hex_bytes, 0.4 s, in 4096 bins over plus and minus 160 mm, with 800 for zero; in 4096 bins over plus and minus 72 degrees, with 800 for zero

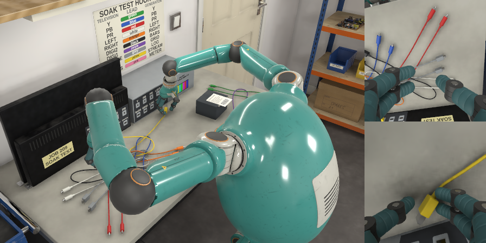R -66 912 1402, -9 99 14, -86 0 -51, 26, tips 0 -22 145, 12 20 146, -12 21 147. L -229 716 802, -7 99 10, -80 1 -60, 26, tips 0 22 146, 12 -21 147, -12 -21 147. Base. Camera 1785, 0 57 82, 100 -1 0

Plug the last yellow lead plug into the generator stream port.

9607867B3800800800C9D800800800800818802800800800800800800800800800CAD800800800800800800800800800800800800
